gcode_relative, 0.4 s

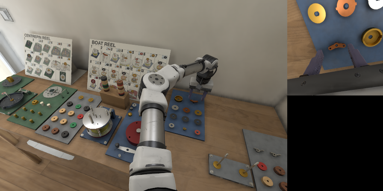R 892 -86 51, -1 0 -100, -2 100 0, 59. Base. Head 18 43. Camera 249 26 602, 70 23 -68, 31 -95 0

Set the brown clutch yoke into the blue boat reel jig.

G91 G1 X1.1 Y2.4 Z-5.3 A-0.4 B-0.1 C-0.5 S59.1
